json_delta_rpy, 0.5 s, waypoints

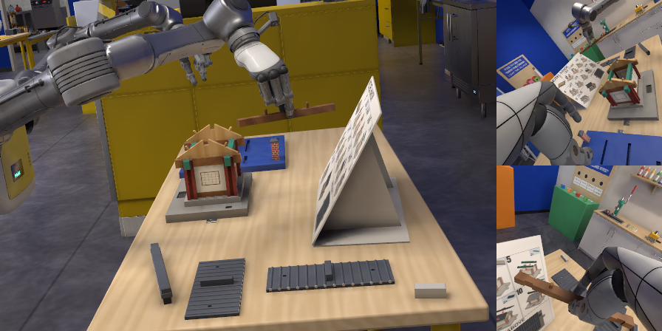R 759 -293 256, 23 4 -97, 27 -96 2, 1, tips 16 37 134, 18 61 135, 7 48 68, -12 47 60. L 559 380 240, 16 -22 -96, -55 79 -28, 28, tips 14 -20 134, 17 -81 135, 7 -47 80, -11 -43 71. Base. Camera 670 -1641 536, 0 96 -27, 99 -3 -11

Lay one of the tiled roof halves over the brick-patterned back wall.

{"right": {"position": {"x": -87.2, "y": 166.9, "z": -30.2}, "rotation": {"roll": 0.0, "pitch": 1.4, "yaw": 33.8}, "grip": 0.00, "thumb": {"thumb_x": 5.0, "thumb_y": 29.0, "thumb_z": -12.0}, "index": {"index_x": 4.5, "index_y": -28.1, "index_z": -14.2}, "middle": {"middle_x": 0.0, "middle_y": -0.2, "middle_z": 0.6}, "ring": {"ring_x": 0.5, "ring_y": -0.7, "ring_z": 0.3}}, "left": {"position": {"x": -0.4, "y": 0.1, "z": -0.1}, "rotation": {"roll": 0.1, "pitch": -0.1, "yaw": 0.0}, "thumb": {"thumb_x": -0.1, "thumb_y": -0.1, "thumb_z": 0.0}, "middle": {"middle_x": -0.8, "middle_y": 0.0, "middle_z": -0.1}, "ring": {"ring_x": 0.0, "ring_y": -0.2, "ring_z": 0.0}}}
